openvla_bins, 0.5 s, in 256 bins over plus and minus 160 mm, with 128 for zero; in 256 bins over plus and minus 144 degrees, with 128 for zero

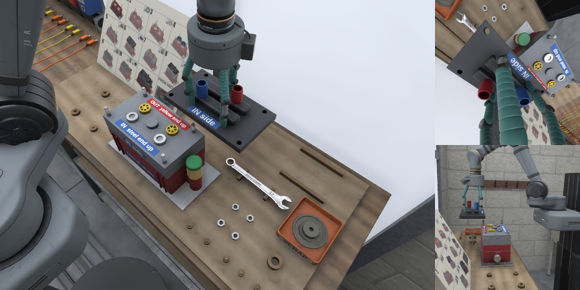R -5 -92 648, -1 58 81, -67 60 -44, 95. Base. Camera 1560, 2 -59 -81

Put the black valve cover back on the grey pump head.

51 116 135 128 128 128 170 128 128 128
